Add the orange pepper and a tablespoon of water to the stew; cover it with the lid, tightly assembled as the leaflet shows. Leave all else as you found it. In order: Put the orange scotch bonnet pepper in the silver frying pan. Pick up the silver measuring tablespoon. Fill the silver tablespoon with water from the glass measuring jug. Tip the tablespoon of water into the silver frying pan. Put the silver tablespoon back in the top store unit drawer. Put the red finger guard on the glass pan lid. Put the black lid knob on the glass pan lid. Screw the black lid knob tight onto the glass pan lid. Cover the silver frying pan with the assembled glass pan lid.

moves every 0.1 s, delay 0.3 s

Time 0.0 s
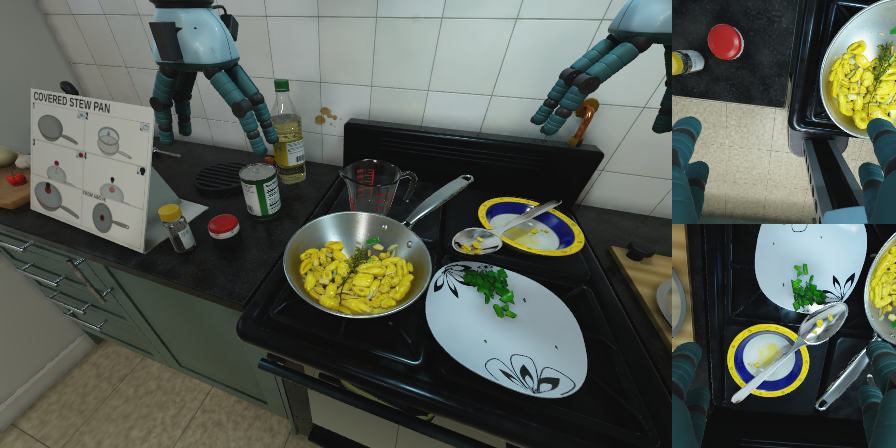C539 R581527331500600500402500520112t519434631i519566631m481566631r481434631e582508263 L462534337500600500598500480112t519566631i519434631m481434631r481566631e420504278 E513538

R500500498 L500500499
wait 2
Re503497499 Le499497501
Re506493497
R500500498e508490496 Le497493501
Re509489496 L500500498e496492501
Re510488495 Le495490501
Re511485495 Le495488502
Re511484495 Le494487502
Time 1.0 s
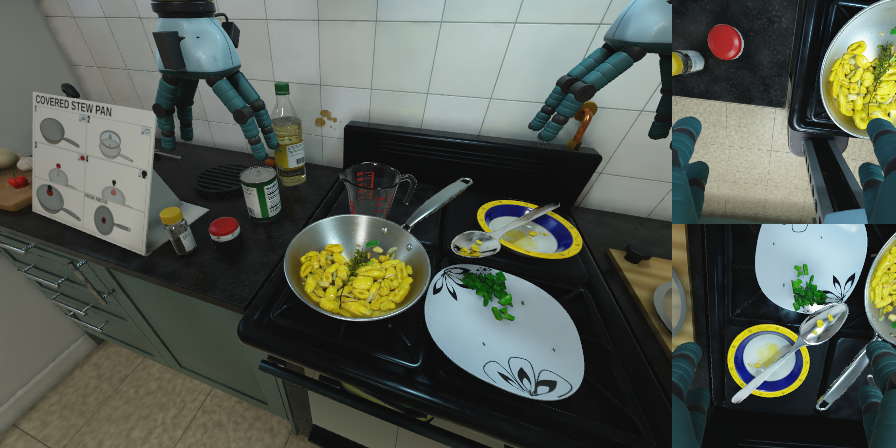C539 R581529330500600500402500520112t519434631i519566631m481566631r481434631e584508262 L462536337500600500598500480112t519566631i519434631m481434631r481566631e419505278 E513538

Re512482495 Le494485502
Re512481495 Le493484502
Re512480495 Le493483503
Re512479496 Le493482503
R500500499e512478496 Le493481503
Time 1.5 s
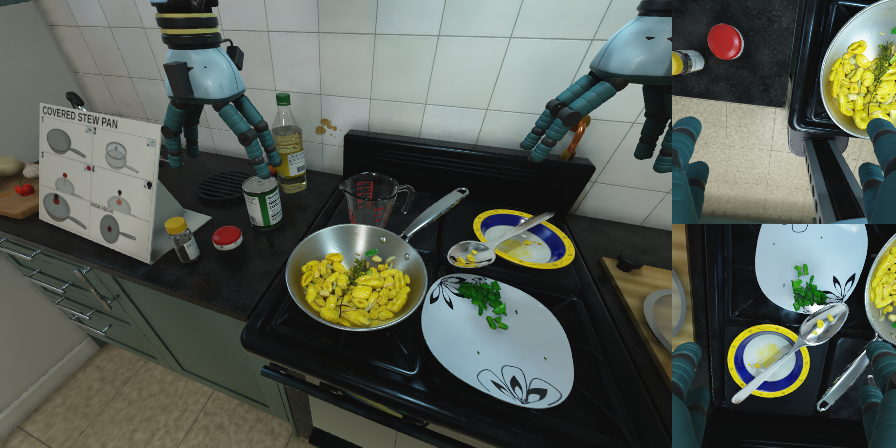C539 R581537330500600500402500520112t519434631i519566631m481566631r481434631e590508259 L462544337500600500598500480112t519566631i519434631m481434631r481566631e416506278 E513538

Re511478497 Le494479503
Re511478497 Le494479503
R500500498e510478498 Le495479504
Re509478499 L500500498e495480504
Re509479499 Le495480505
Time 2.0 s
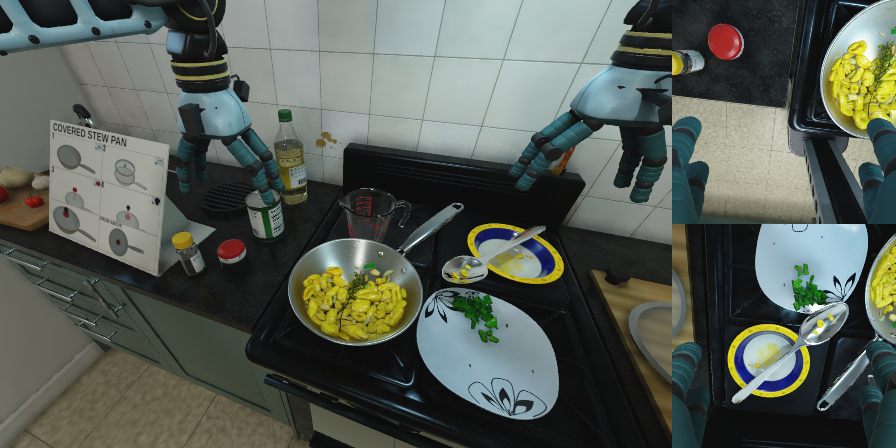C539 R581548331500600500402500520112t519434631i519566631m481566631r481434631e595510257 L462555337500600500598500480112t519566631i519434631m481434631r481566631e413509278 E513538

Re508479500 Le496480505
Re508479501 Le496480505
Re507479501 L500499499e497479505
Re507479502 Le498479505
Re506479502 Le498479506
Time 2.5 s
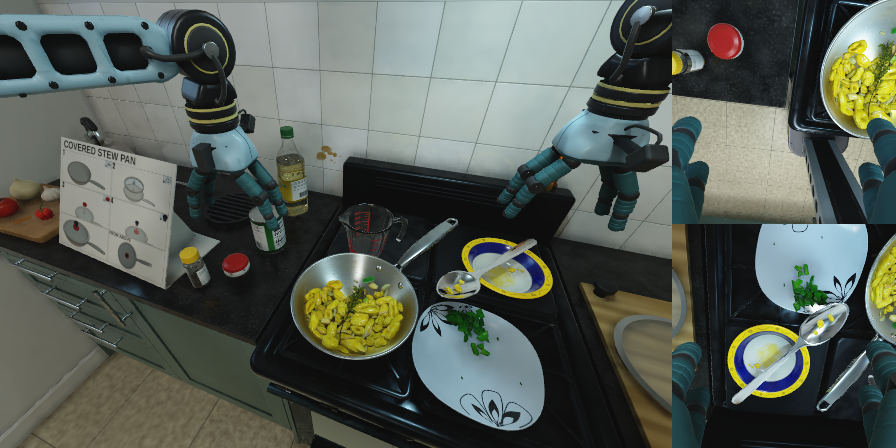C539 R581559330500600500402500521112t519434631i519566631m481566631r481434631e599512256 L462566336500600500598500480112t519566631i519434631m481434631r481566631e410512280 E513538

Re506479502 Le498479506
Re505479503 Le499479506
Re505480503 Le499479506
Re504480504 Le500479506
Re504480504 Le500479506
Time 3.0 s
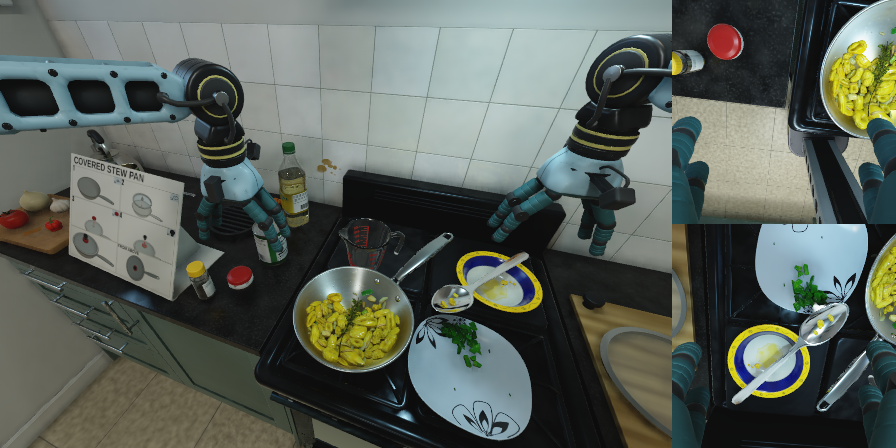C539 R581571330500600500402500520112t519434631i519566631m481566631r481434631e601515256 L462578337500600500598500480112t519566631i519434631m481434631r481566631e409515282 E513538

Re504481504 L500499498e501479507
R500498498e503484504 Le501482506
Re502486504 Le501485505
Re501489503 Le501488505
Re501491504 L499498499e501490504
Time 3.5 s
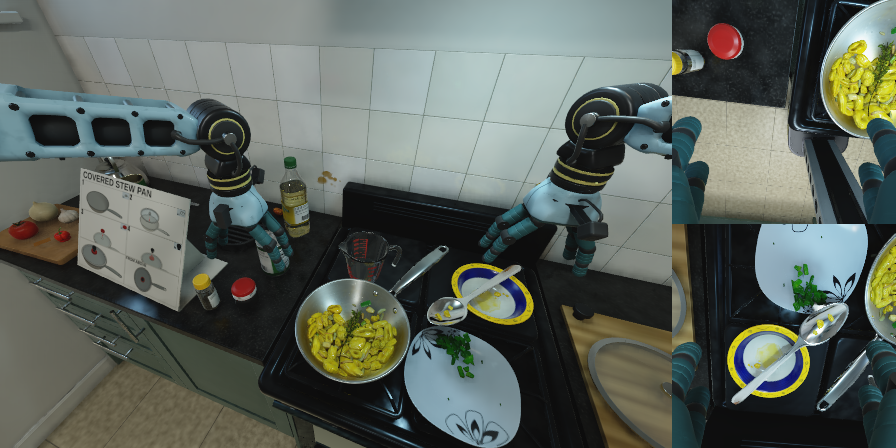C539 R581581330500600500402500521112t519434631i519566631m481566631r481434631e603518257 L462588336500600500598500480112t519566631i519434631m481434631r481566631e409518283 E513538

Le501492504
L500498499
hold
R500498499e499497502 Le502497502
hold
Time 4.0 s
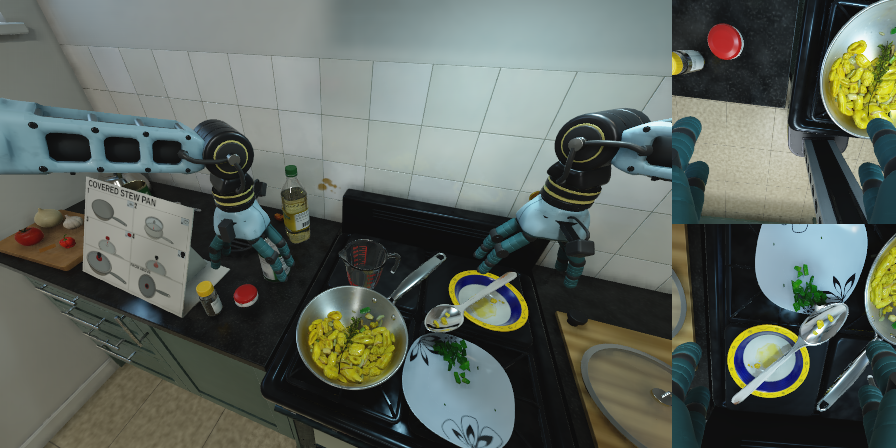C539 R581587330500600500402500520112t519434631i519566631m481566631r481434631e604519258 L462594336500600500598500479112t519566631i519434631m481434631r481566631e409519285 E513538

hold
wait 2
E502500
E518503
E545506
E569510
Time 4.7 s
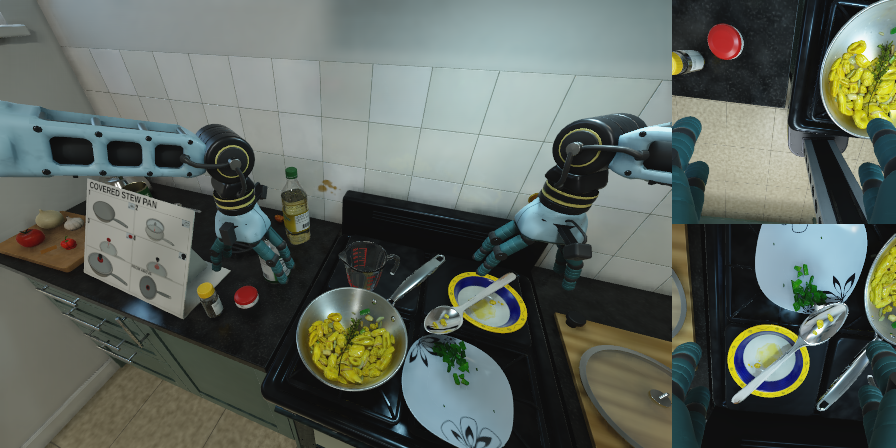C539 R581588330500600500402500520112t519434631i519566631m481566631r481434631e604519258 L462595336500600500598500479112t519566631i519434631m481434631r481566631e409519285 E513538

E575511
E558508
hold
hold
hold
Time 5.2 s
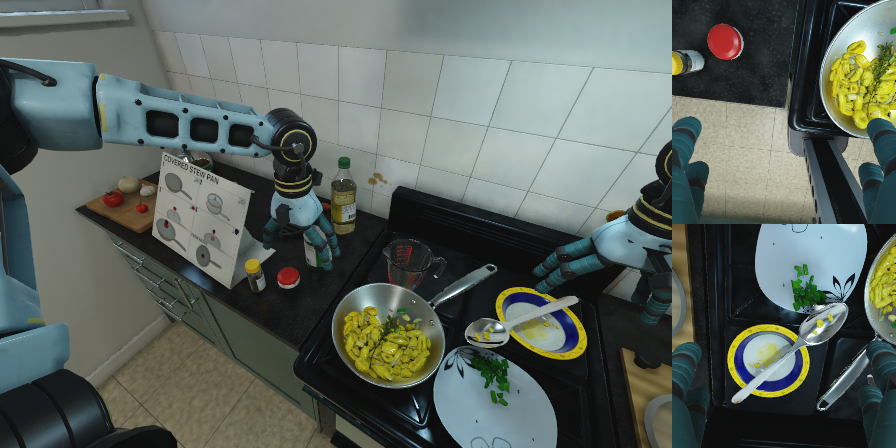C541 R606587306500600500411500546112t519434631i519566631m481566631r481434631e609518230 L493594344500600500589500454112t519566631i519434631m481434631r481566631e428518309 E529540

hold
hold
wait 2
B500502497
B499508490
B497516481
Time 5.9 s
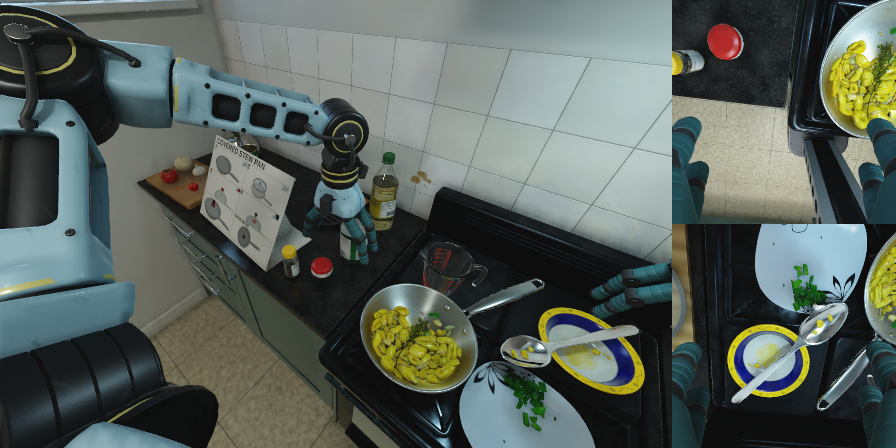C541 R612587298500600500415500553112t519434631i519566631m481566631r481434631e609518222 L502594344500600500585500447112t519566631i519434631m481434631r481566631e435518314 E533541

B496524471
B495531463
B495538455
B494544447
B494550440
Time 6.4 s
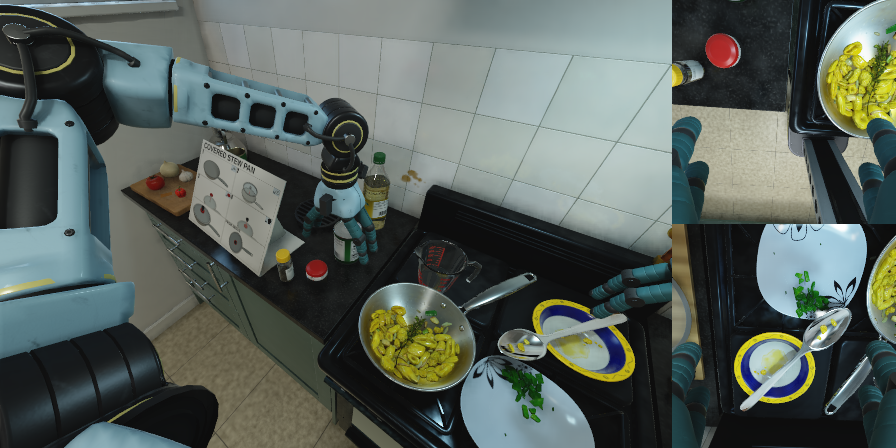C541 R612587298500600500415500553112t519434631i519566631m481566631r481434631e609518224 L502594344500600500585500447112t519566631i519434631m481434631r481566631e433518313 E533541

R499500500 B493555435
B493559430
B493561426
B493564423
B493565422
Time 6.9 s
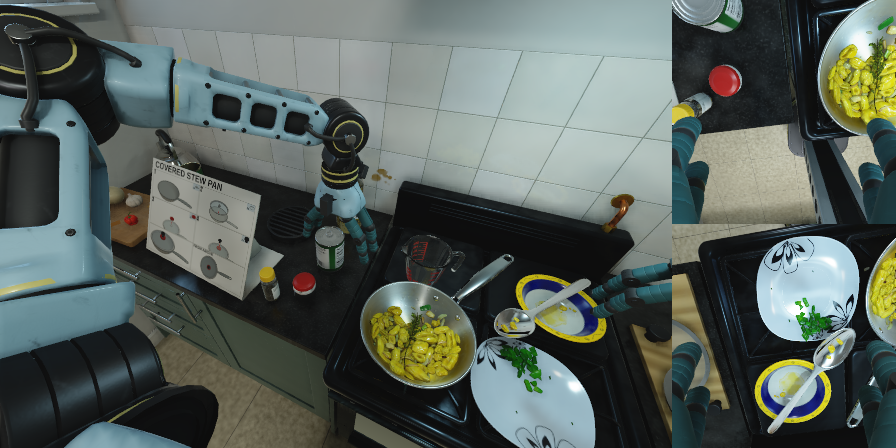C541 R612587298500600500415500553112t519434631i519566631m481566631r481434631e611518224 L502594345500600500585500447112t519566631i519434631m481434631r481566631e435518312 E533541

B493566421
B493565422
B493564424
B493561427
B493558430
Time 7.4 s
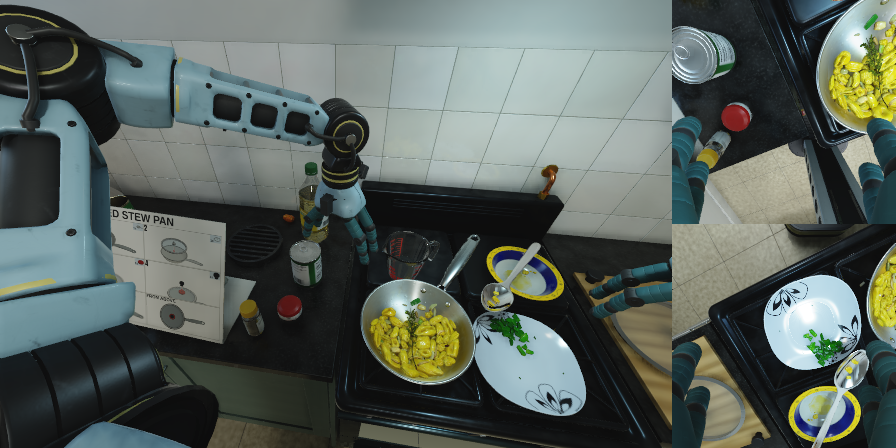C541 R612587298500600500415500553112t519434631i519566631m481566631r481434631e612518225 L503594345500600500585500447112t519566631i519434631m481434631r481566631e436518312 E533541

B493554435
B494549441
B495543448
B495536456
B495529464
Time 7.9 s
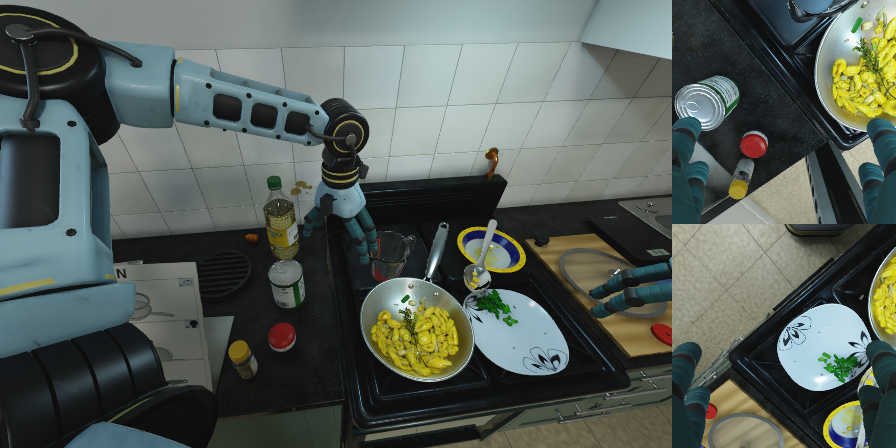C541 R612587298500600500415500553112t519434631i519566631m481566631r481434631e610518222 L503594345500600500585500447112t519566631i519434631m481434631r481566631e436518315 E533541

B496522473
B498515482
B499508491
hold
hold
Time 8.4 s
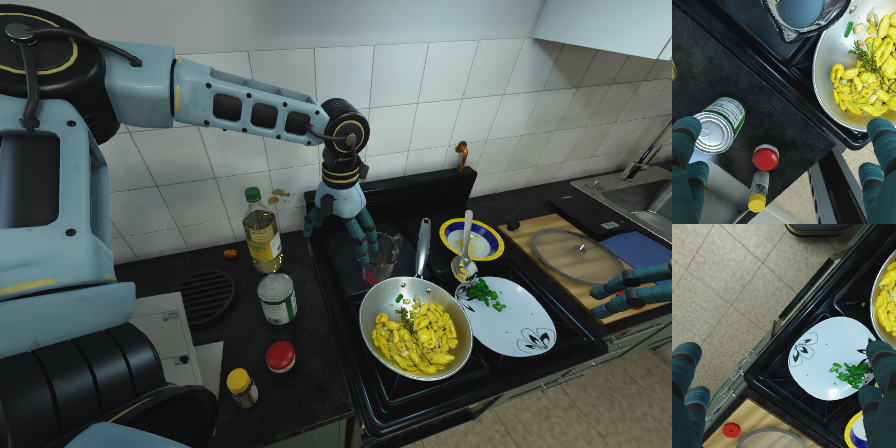C541 R612587298500600500415500553112t519434631i519566631m481566631r481434631e610518222 L503594344500600500585500447112t519566631i519434631m481434631r481566631e436517314 E533541

hold
hold
hold
hold
hold
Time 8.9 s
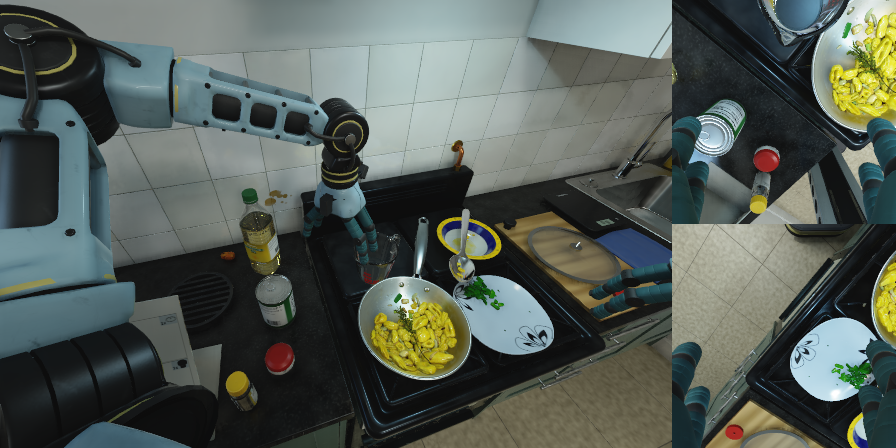C541 R612587298500600500415500553112t519434631i519566631m481566631r481434631e608518222 L502594344500600500585500447112t519566631i519434631m481434631r481566631e434518314 E533541

hold
hold
L488500500500493500500t500495500i500505500m500505500r500495500e489507501
L475501503500485500500t500489500i500511500m500511500r500489500e475515500
L457503506500475500500t500488500i500512500m500512500r500488500e458529498
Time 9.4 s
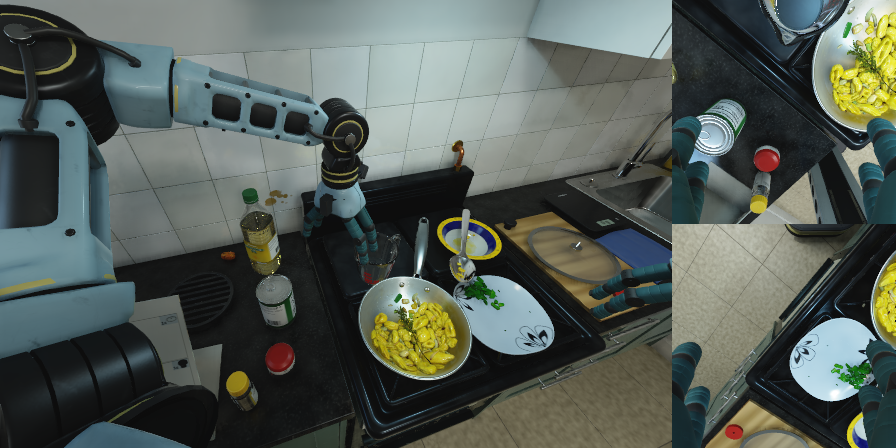C541 R612587298500600500415500553112t519434631i519566631m481566631r481434631e609518222 L502594344500600500585500447112t519566631i519434631m481434631r481566631e435518314 E533541

L444505508500468500500t500489500i500511500m500511500r500489500e447543495
L437507509500463500500t500489500i500511500m500511500r500489500e442555490
L434508509500461500500t500489500i500511500m500511500r500489500e446561485
L435510510501461501500t500489500i500511500m500511500r500489500e453565481
L435512511501461501500t500489500i500511500m500511500r500489500e460562477
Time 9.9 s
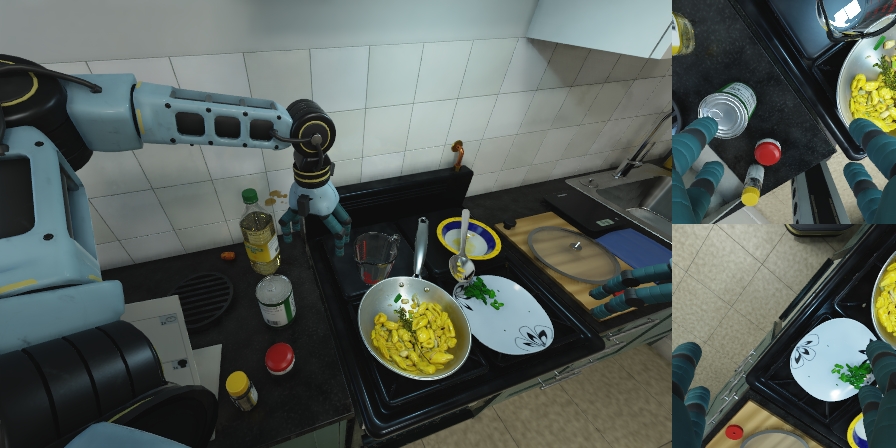C541 R612587298500600500415500553112t519434631i519566631m481566631r481434631e609518222 L486595347501600500598499478086t519550631i519448631m481448631r481552631e417531312 E533541

L436515513503462500500t500489500i500511500m500511500r500489500e467557472
L436518514504464499500t500494500i500511500m500511500r500489500e471547468
L437521514506465499500t500495500i500505500m500505500r500495500e476536466
L437523515506466499500t500496500i500505500m500505500r500495500
L438524516507467499500t500496499i500505499m500505499r500495499
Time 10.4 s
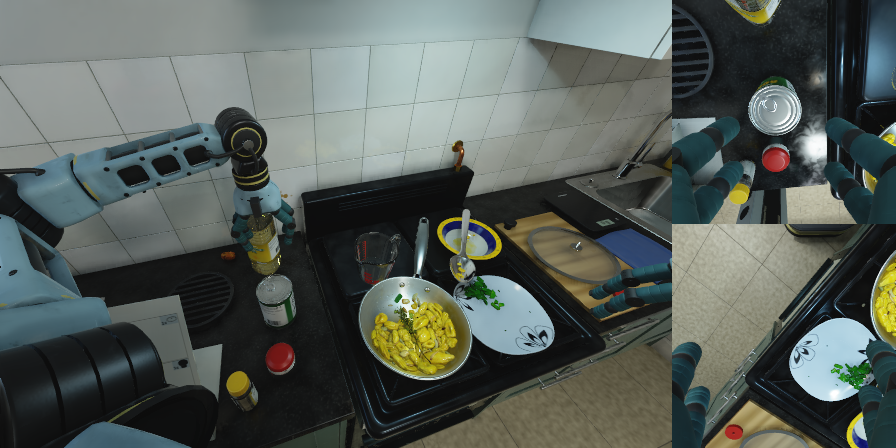C541 R612587298500600500415500553112t519434631i519566631m481566631r481434631e609518222 L460600352503600503595496531054t519534631i519464631m481464631r481536631e400556301 E533541

L439525517507468499500t500491498i500513497m500513497r500487497
L441526518508468499500t500497499i500504499m500504499r500496499e490519472
L444527520507468498500t500501500i500499500m500499500r500501500e493516477
L450530523507468498500t500504501e497513486
L456533526506470497500t500502501i500497501m500497501r500503501
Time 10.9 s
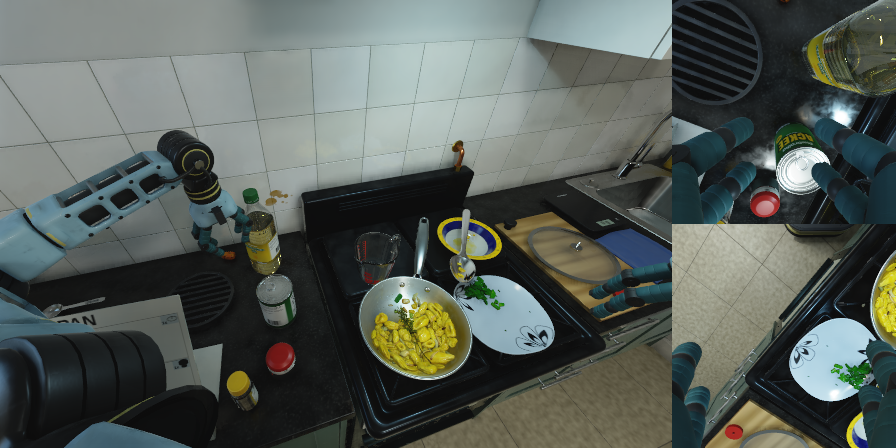C541 R612587298500600500415500553112t519434631i519566631m481566631r481434631e609518222 L438609358503599512573490567038t519527630i519473630m481473630r481527630e394565290 E533541

L465535529505472497500
L472537532505474496500e504488516
L479537534504475496500e507478525
L483538535504477496500t500499500i500501500m500501500r500499500e511473531
L486538536504478496500e517473538
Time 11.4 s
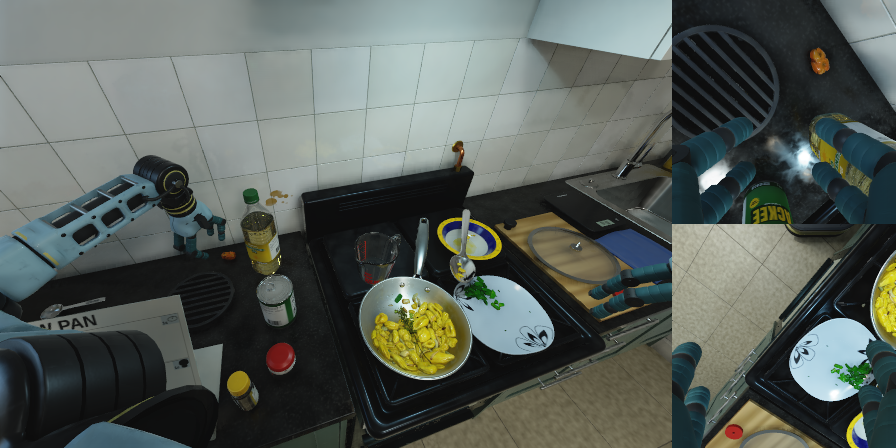C541 R612587298500600500415500553112t519434631i519566631m481566631r481434631e609518223 L418625370500598520535481592043t519529631i519470631m481470631r481530631e393569286 E533541

L487537536504479496500
L489532531504481496500
L491525525503484497500
L494515516t500501500
L497506508502495500500
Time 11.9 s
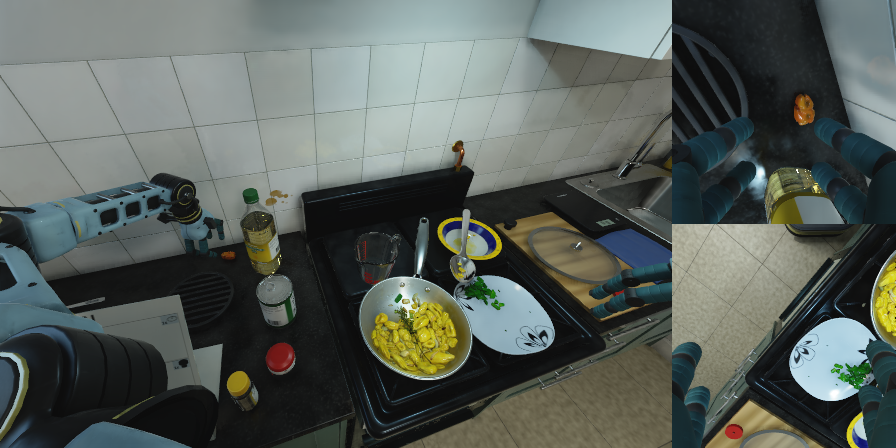C541 R612587298500600500415500553112t519434631i519566631m481566631r481434631e609518222 L412640384500597524504476597041t519529631i519471631m481471631r481529631e400559301 E533541

hold
hold
hold
hold
hold
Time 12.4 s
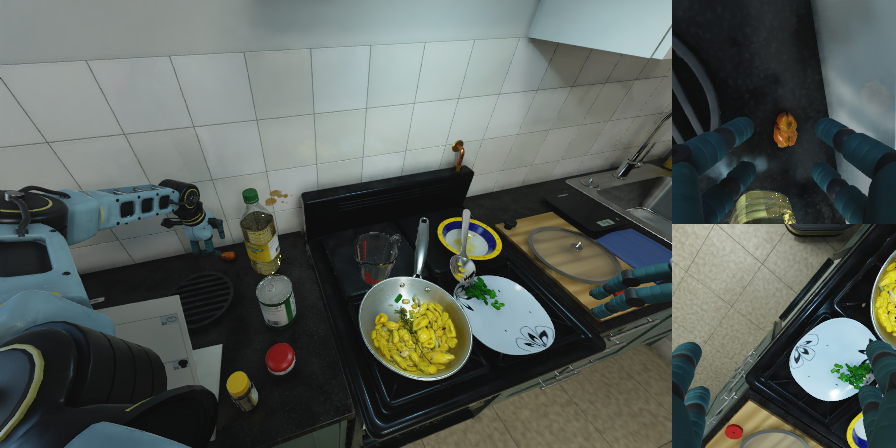C541 R612587298500600500415500553112t519434631i519566631m481566631r481434631e609518222 L410644389499597525495474597042t519529631i519471631m481471631r481529631e404557305 E533541

hold
L501498497
hold
hold
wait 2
L500505500500498500500t500499500
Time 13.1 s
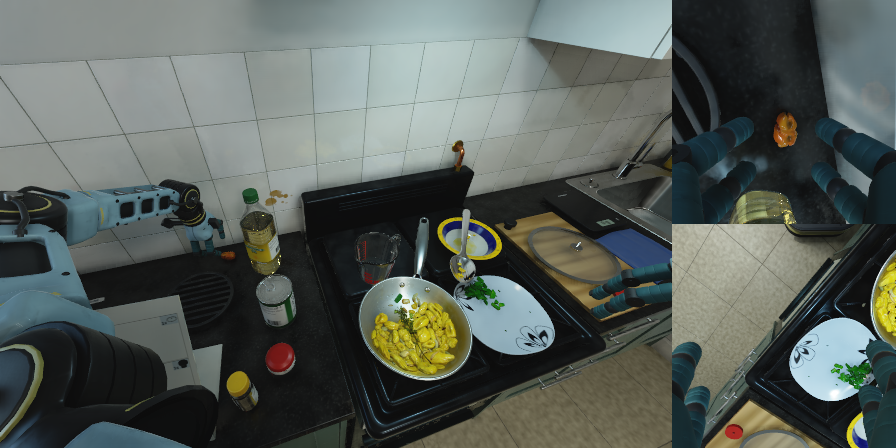C541 R612587298500600500415500553112t519434631i519566631m481566631r481434631e609518222 L410644389499597526495474597042t519529631i519471631m481471631r481529631e404558305 E533541

Re500501503 L499512502500496500500i500502500m500502500r500499500e508504508
L499521504500494500500t500495499i500507499m500507499r500493499
L499528505501493500500t500499500i500501500m500501500r500499500
L499530505
L499527505501496500500
L499521504
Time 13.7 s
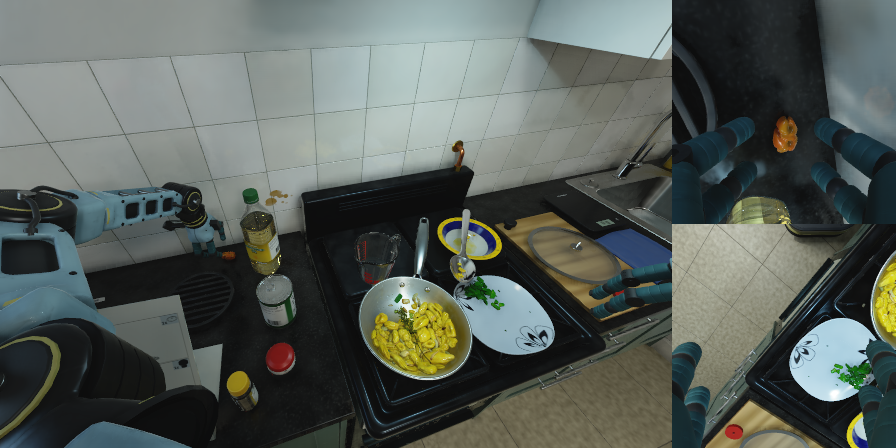C541 R612587298500600500415500553112t519434631i519566631m481566631r481434631e609518222 L410648390498597525492474596039t519528631i519473631m481473631r481528631e406558308 E533541

L500516503
L500509501
hold
hold
hold
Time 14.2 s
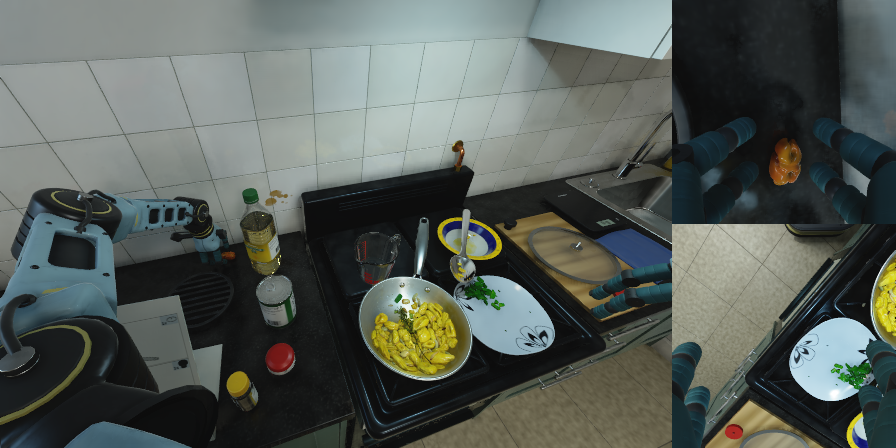C541 R612587298500600500415500553112t519434631i519566631m481566631r481434631e609518222 L409659392497597526487474596039t519528631i519473631m481473631r481528631e413563314 E533541

Lt500494500i500506500m500506500r500494500
Lt500488500i500512500m500512500r500488500
Lt500498500i500502500m500502500r500498500
Lt500495498i500508498m500508498r500492498
Lt500499500i500501500m500501500r500499500
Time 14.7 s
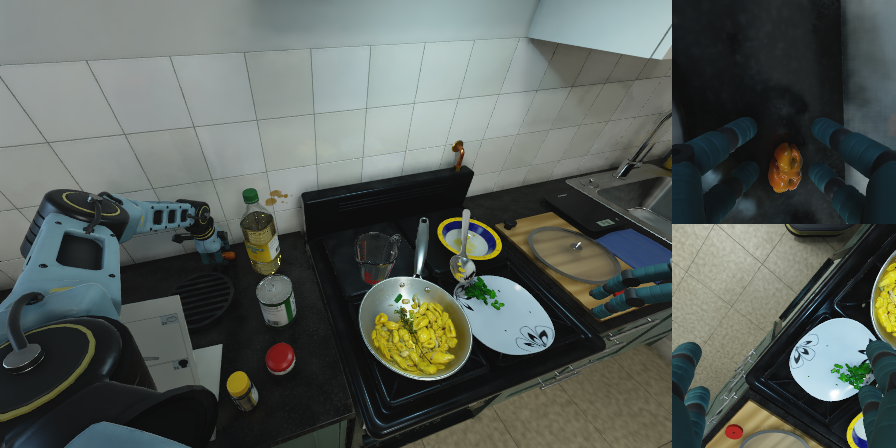C541 R612587298500600500415500553112t519434631i519566631m481566631r481434631e609518222 L409660392497597526487474596034t519525631i519475631m481475631r481525631e414564314 E533541

Lt500494499i500507499m500507499r500493499
Lt500493498i500510497m500510497r500490497
Lt500501500i500500501m500500501r500500501
Lt500499500i500502499m500503499r500496499
Lt500499500i500502499m500505498r500495498
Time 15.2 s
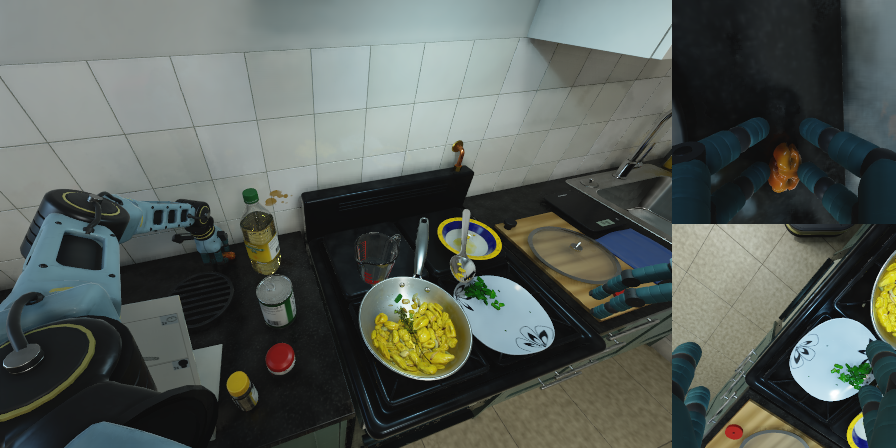C541 R612587298500600500415500553112t519434631i519566631m481566631r481434631e609518222 L409660392497597526487474596015t519516630i519485630m481483630r481517630e414564314 E533541

Lt500496500i500505499m500507498r500493498
Lt500497499i500504499m500507498r500493498
hold
hold
hold
hold
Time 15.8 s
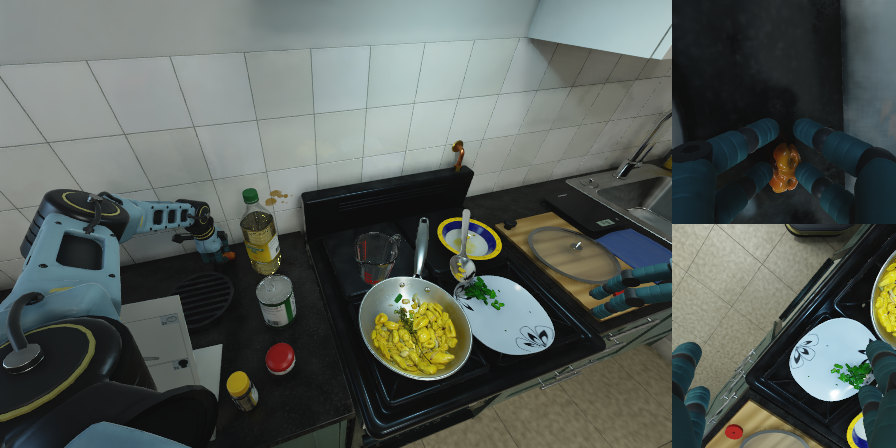C541 R612587298500600500415500553112t519434631i519566631m481566631r481434631e609518222 L409660392497597526487474596007t519513629i519490629m481484630r481516630e414564314 E533541

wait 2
L501492497
L501483494
L501472491
L501465489
L501465489
L501471491
L501481494
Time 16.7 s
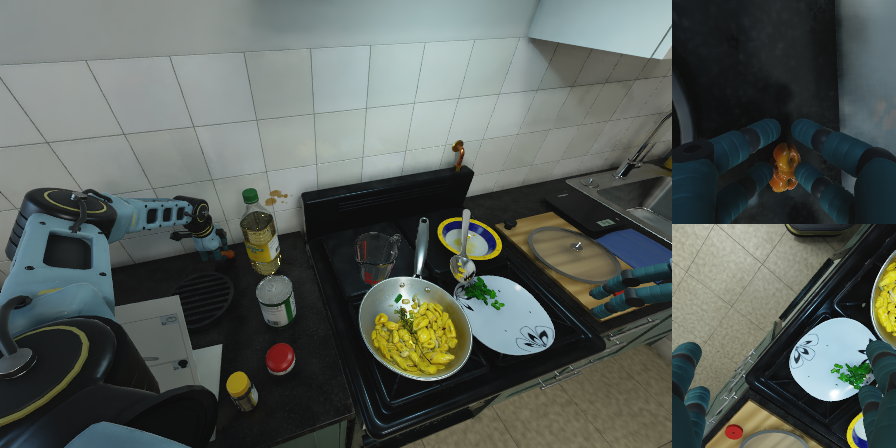C541 R612587298500600500415500553112t519434631i519566631m481566631r481434631e609518222 L409656391496597526487474596006t519513629i519490629m481484630r481516630e410561311 E533541

hold
hold
hold
Lt500499500i500501500m500507498r500493498
Lt500498500i500503499m500505499r500495499
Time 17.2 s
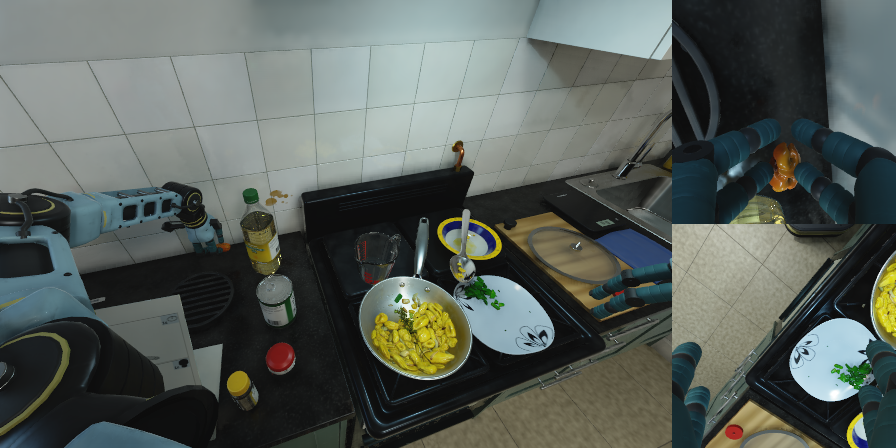C541 R612587298500600500415500553112t519434631i519566631m481566631r481434631e609518222 L410646389496596526487474596006t519513629i519490629m481485630r481516630e404558306 E533541

Lt500505502i500495502m500495502r500505502
Lt500510503i500487503m500487503r500513503
Lt500516502i500481503m500480503r500519503
Lr500515501
Lm500490500
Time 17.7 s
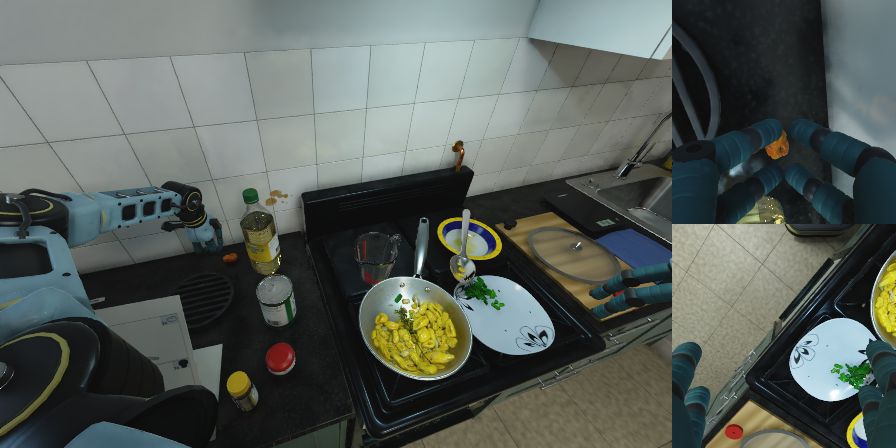C541 R612587298500600500415500553112t519434631i519566631m481566631r481434631e609518222 L410645389497596526487474596005t519512629i519491628m481491629r481509629e404558305 E533541

hold
Lr500502500
hold
hold
L501503498497498500500
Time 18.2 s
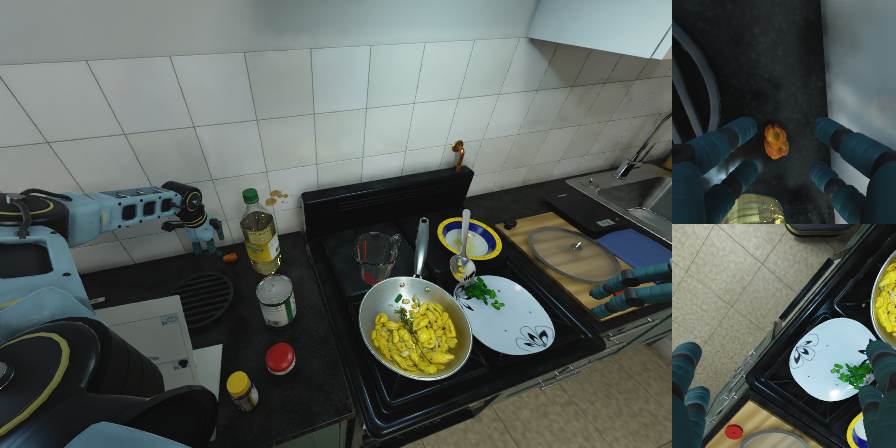C541 R612587298500600500415500553112t519434631i519566631m481566631r481434631e609518222 L410645389496597526487474596039t519528631i519473631m481472631r481528631e404558305 E533541

L503508498494495499500m500501500
L504514499490491498500
L505518500488489497500t500499500r500499500
L506521501487488497500
L506523501488489498500i500502500m500502500r500498500
L505523500492492499500i500501500m500501500r500499500
